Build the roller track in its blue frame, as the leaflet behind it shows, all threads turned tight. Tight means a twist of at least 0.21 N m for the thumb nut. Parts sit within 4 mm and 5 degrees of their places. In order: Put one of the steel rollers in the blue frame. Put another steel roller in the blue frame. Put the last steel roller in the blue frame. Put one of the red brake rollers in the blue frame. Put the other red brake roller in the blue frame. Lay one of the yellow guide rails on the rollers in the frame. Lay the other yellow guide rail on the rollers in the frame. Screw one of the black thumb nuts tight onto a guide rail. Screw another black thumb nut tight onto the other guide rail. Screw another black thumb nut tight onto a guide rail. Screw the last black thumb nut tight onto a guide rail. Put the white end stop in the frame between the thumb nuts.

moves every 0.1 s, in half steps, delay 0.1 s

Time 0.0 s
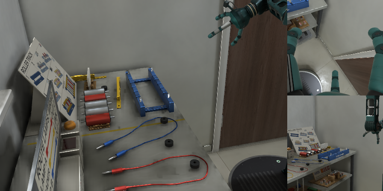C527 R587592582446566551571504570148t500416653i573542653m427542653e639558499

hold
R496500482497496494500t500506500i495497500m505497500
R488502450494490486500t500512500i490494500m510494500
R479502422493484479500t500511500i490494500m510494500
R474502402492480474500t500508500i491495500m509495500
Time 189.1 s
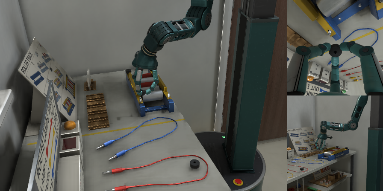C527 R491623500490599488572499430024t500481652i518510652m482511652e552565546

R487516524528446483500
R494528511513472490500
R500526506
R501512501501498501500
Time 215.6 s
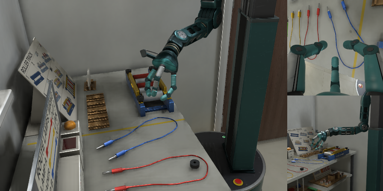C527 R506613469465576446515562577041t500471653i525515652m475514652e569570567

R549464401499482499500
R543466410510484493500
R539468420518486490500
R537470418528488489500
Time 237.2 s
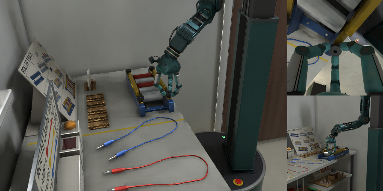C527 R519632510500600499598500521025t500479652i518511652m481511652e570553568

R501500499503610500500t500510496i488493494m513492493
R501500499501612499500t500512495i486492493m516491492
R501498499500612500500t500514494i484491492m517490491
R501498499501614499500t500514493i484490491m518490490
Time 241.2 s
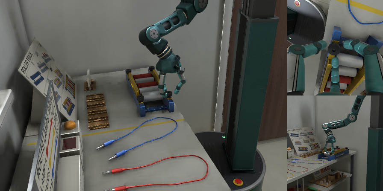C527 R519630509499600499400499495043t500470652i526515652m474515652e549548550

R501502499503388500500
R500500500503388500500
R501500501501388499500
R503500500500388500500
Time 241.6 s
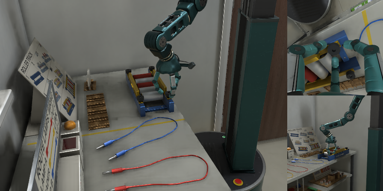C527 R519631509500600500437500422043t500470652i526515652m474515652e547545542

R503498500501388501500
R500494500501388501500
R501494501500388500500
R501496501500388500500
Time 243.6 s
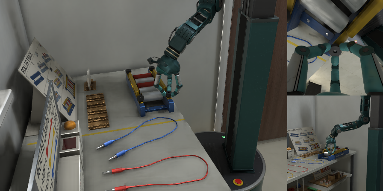C527 R519632510500600500594500534023t500480651i517510651m482510651e570553568

R501498499500592500500
R501500499501606501500i487492493m513492493
R501500499501610501500t500512495i485491492m515491492
R501500499501612499500t500513494i483490490m517490491
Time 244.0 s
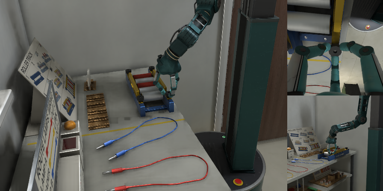C527 R519632510500600500595500468024t500480651i517510651m482510651e566552561

R500500497500614497500t500514493i482489489m518489490
R500500497501614499500
R500498497501612499500i482489490
R500498497500612497500
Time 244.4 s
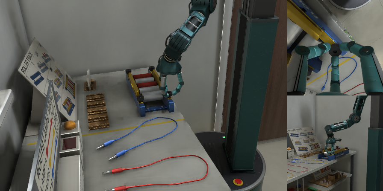C527 R519632510499600500530500405023t500480651i517510651m482510651e556549545

R500500497500614497500
R499500499500614497500
R499498499499612499500
R499498499499612499500
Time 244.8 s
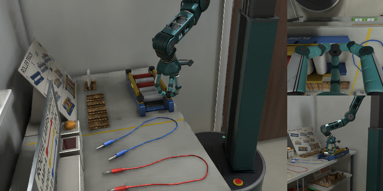C527 R519632510500600500459500409023t500480651i517510651m482510651e550546541

R499500499499614499500
R497500497499614499500i482488489
R499500499499614499500i482488489
R499500499497614500500i482488489
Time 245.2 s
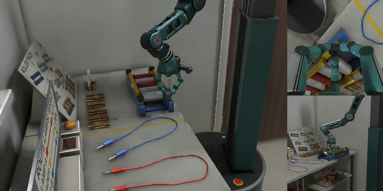C527 R519632510500600501402500480023t500480651i517510651m482510651e546547546

R497500500497614500500i482488489
R497500500497614500500i483488489
R497500500497614500500i483488489
R497500500497614503500i482488489
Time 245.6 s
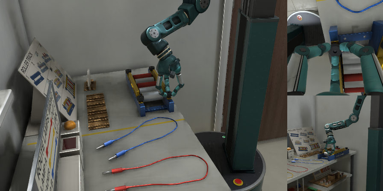C527 R519632510501600501414500550023t500480651i517510651m482510651e551550554

R497500500497614503500t500515493i482488489m519489489
R499500501497614503500i483488489
R499500501499610501500i483488489
R499500501499600501500i483488489
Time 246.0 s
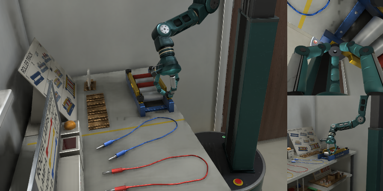C527 R519632510501600501480499598023t500480651i517510651m483510651e564552563

R499500501500592503500t500514493i483488490m518489490
R500498500499566504500t500507497i492494496m509495496
R500498500497532503500t500499500i500500501m501500500
Ri501500500m499500500
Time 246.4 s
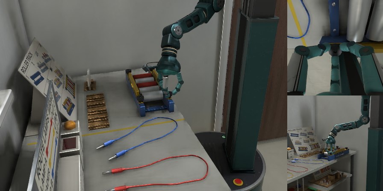C527 R519632510500600500536500593025t500479651i518510652m482511651e571553569

R499498501499502501500t500499500i501501500m499501500
R500496500501478501500t500498500i501501499m499501500
R500490497501442501500t500497499i502501499m498501499
R499488496500416500500t500494500i505503500m495503500
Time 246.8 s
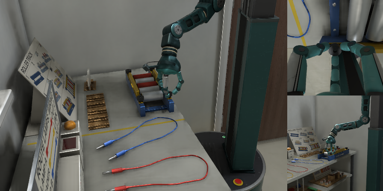C527 R519631510500600501518499598030t500476651i520511651m480512651e570553568

R497492497499400499500i505503501
R499498499499392499500t500496501i505503501m496502501
R499500499500388500500
R499500499501386499500
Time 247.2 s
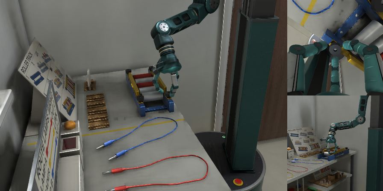C527 R519630510499600499453500588041t500471652i525514652m475514652e564552563

R499500499501388499500
R500500500501388499500
R500500500501388499500
R500500500503388500500
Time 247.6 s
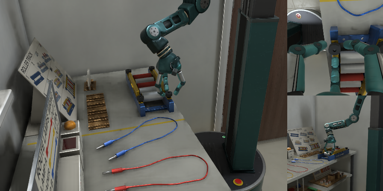C527 R519630509500600499403500524042t500471652i526515652m475515652e552550554

R500500500503388500500
R501502499503388500500
R501502499500388500500
R501500499500388500500
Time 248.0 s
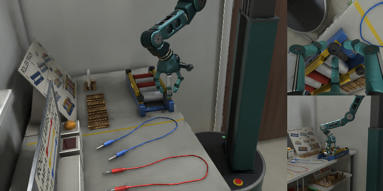C527 R519631509500600499424500435042t500471652i526515652m475515652e547546543

R501500499501388501500
R500500500501388501500
R501498501501390501500
R501496501501390501500
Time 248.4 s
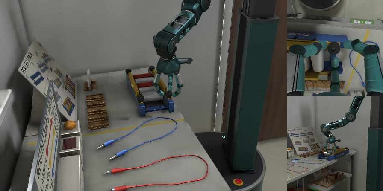C527 R519630509500600500487500401042t500471652i526515652m475515652e550546541

R501498501500388500500
R501500501500388500500
R501500501500388500500
R501500501499388501500
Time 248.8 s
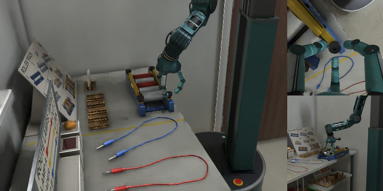C527 R519630509501600500565500424042t500471652i526515652m475515652e559550549

R501500501499388501500
R501502501499388501500
R500506503499394501500
R500510503497402500500t500501500i499499500m501499500
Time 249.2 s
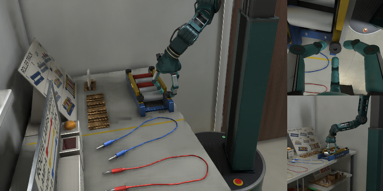C527 R519630510500600501600500497042t500471652i526515652m475515652e567552562

R499508501497436500500t500507500i494497500m506497500
R497506500497474500500t500511500i490495500m509495500
R500504500t500504499i494496498m506496498
Rt500500501i499500500m501500500
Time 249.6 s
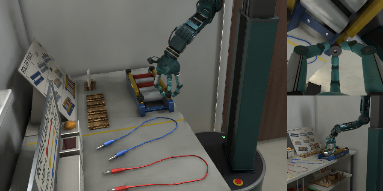C527 R519632510500600500594500535027t500479652i519511652m481511652e570553568

Rt500504499i495497498m505497498
Rt500514494i484490492m517490492
R500500500500506500500t500522489i474485484m527485484
R500500500500538500500t500521489i474485484m526485483
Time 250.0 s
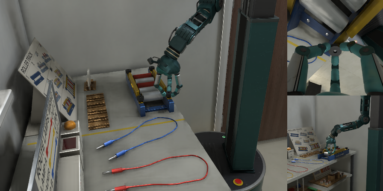C527 R519632510500600500594500534024t500480652i517510651m482510651e570553568

R500500500500578500500t500514493i482490490m519489489
R500500500500602500500i483490491m518490490
R501500499500610500500t500516492i481489489m520488488
R501500499501610499500t500518491i478488487m523487486
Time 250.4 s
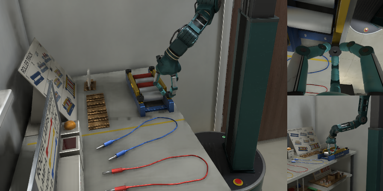C527 R519632510500600499597500477023t500480652i517510651m483510651e567552562

R500500497501610499500t500520490i476486485m525486484
R500500497501610499500m524486485
R500500497501610499500t500519490
R500500497501610499500
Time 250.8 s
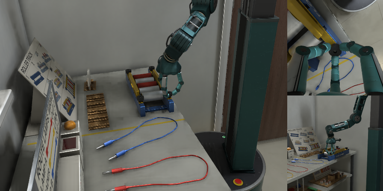C527 R519632510500600500549500413023t500480652i517510651m483510651e559550549

R500500497499612499500i477487486
R499500499499612499500
R499500499499612499500
R499500499499612499500
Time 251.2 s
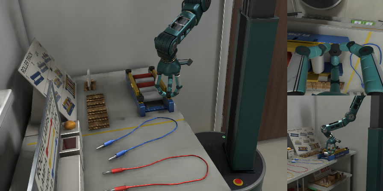C527 R519632510499600500469500405023t500481651i517510651m483510651e551546541

R497500497499612499500
R497500497499612499500
R497500497497612500500
R499500499497612500500
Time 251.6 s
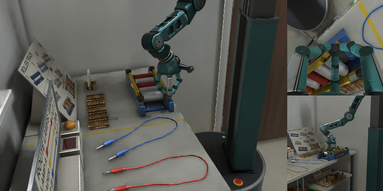C527 R519632510500600501409500458023t500480651i517510651m483510651e545545543

R497500500497612500500
R497500500497612500500
R497500500496612501500
R497498500496612501500
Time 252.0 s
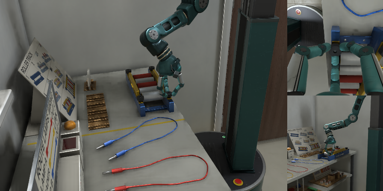C527 R519632510500600501412500547023t500480651i517510651m483510651e552550555

R497498500497612503500
R497500500499614501500
R497500500499614501500
R497498500497608503500
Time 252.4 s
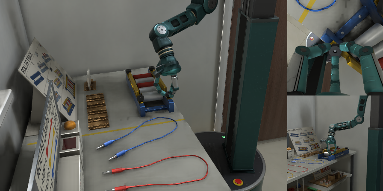C527 R519632510501600501475499597023t500480652i517510651m483510651e564552563

R499498501499604504500
R497498500497580503500
R497498500497540503500
Ri476486485
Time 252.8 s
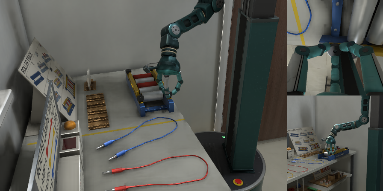C527 R519632510501600500528499596023t500480652i517510651m483510651e570553568

hold
R497498500499502501500
hold
hold
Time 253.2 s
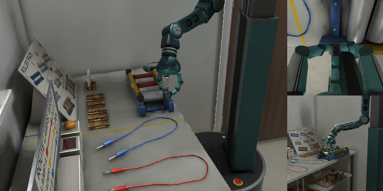C527 R519632510500600500529500596023t500480652i517510651m483510651e571553568

Rt500510496i488493494m512492494
Rt500501500i499500500m501500500
Rt500499500i501500500m499500500
Rt500498500i501501500m499500500
Rt500498499i502501499m500500499
Rt500498499m499500499
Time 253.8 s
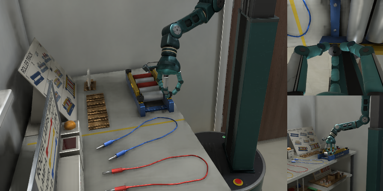C527 R519632510500600500529500596028t500477652i519511651m480512652e571553568

Rt500494500i506503500m495503499
Rt500494501i506504501m493504500
Rm495503501
hold
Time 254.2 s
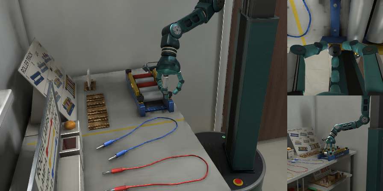C527 R519632510500600500529500596040t500471652i524514652m475514652e571553568

hold
R500498500t500499500
Ri501501501
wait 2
R499480501
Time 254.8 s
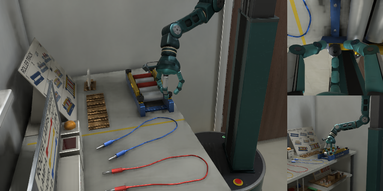C527 R519632510500600500529500596044t500470652i526515653m474515652e571553568

R491460506499504504500t500503500i497498500m502499500
R470454521493512513500t500505500i495497500m504498500
R446460539486520523500m504498500
R427466552481526530500t500502499i496498498m503498499
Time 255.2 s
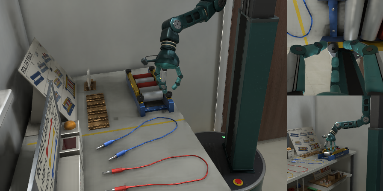C527 R516625512496600498533504594039t500473652i524514653m475514652e574552571

R416468560479530532500t500507497i490494495m510494496
R412470564481532530500t500501500i498499500m502499500
R409472564483532525500t500503500i496497499m504497499
R409472561486530520500t500497502i505503502m496502502
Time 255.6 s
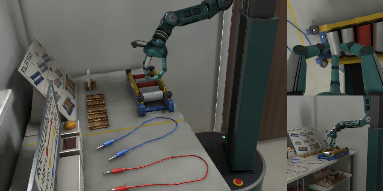C527 R498618524473595486549526583024t500478651i516509650m482510650e581552573

R406470561490530513500
R406470561493532507500
R408472560494532503500i502501501
R409470559497532497500
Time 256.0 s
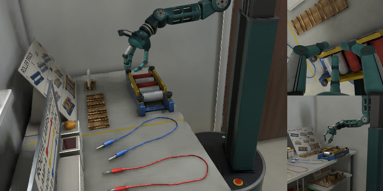C527 R475611539460590486565539565032t500475653i521512652m479512652e572553568

R408468560497532491500
R406470561497530486500
R406470561499530482500
R405468560499532476500
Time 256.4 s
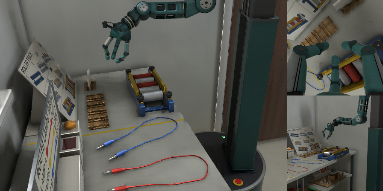C527 R458605550463592491579536550033t500475653i521512652m479512652e559552567

R405468560499532470500
R405468560500532466500
R408470557503530466500
R423474547504526470500
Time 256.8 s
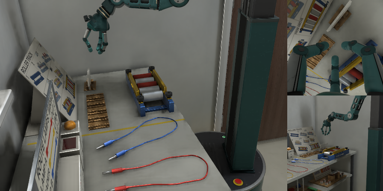C527 R438599564482598497594518529033t500475653i521512652m479512652e530543569

R445478535503518477500
R473488518502510487500
R493494507
hold
